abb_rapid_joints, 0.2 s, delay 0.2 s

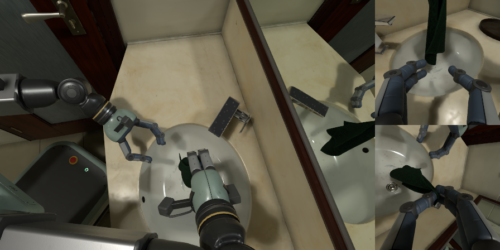R joints 62 102 144 43 -107 -97, 437 -552 1019, 51 43 -74, 49 56 66, 0, tips 0 -6 146, 12 4 147, -12 4 147. L joints -47 83 121 52 -46 24, 423 -428 884, 2 -85 -53, -100 -3 0, 43, tips 0 30 146, 12 -29 147, -12 -29 147. Torso joints 573. Camera 346 -554 1451, 32 14 -94, 54 -84 6
T_ROB_R: MoveAbsJ [61.6,102.2,144.2,43.0,-106.6,-97.0], vmax, fine, tool0;
T_ROB_R: g_MoveTo 0.0;
T_ROB_R: Set_thumb [0.0,-5.6,145.7];
T_ROB_R: Set_index [11.5,3.9,147.2];
T_ROB_R: Set_middle [-11.5,4.1,147.2];
T_ROB_L: MoveAbsJ [-46.7,82.7,120.8,51.7,-46.0,23.6], vmax, fine, tool0;
T_ROB_L: g_MoveTo 42.5;
T_ROB_L: Set_thumb [0.0,30.4,146.0];
T_ROB_L: Set_index [11.5,-29.2,146.8];
T_ROB_L: Set_middle [-11.5,-29.3,146.8];
Set_torso [573.1];

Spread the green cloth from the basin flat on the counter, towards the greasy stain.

T_ROB_R: Set_thumb [0.0,22.0,128.3];
T_ROB_R: Set_index [11.5,-18.7,134.6];
T_ROB_R: Set_middle [-11.5,-18.5,134.6];
T_ROB_L: g_MoveTo 42.1;
T_ROB_L: Set_thumb [0.0,30.2,146.0];
T_ROB_L: Set_index [11.5,-29.0,146.8];
T_ROB_L: Set_middle [-11.5,-29.5,146.8];
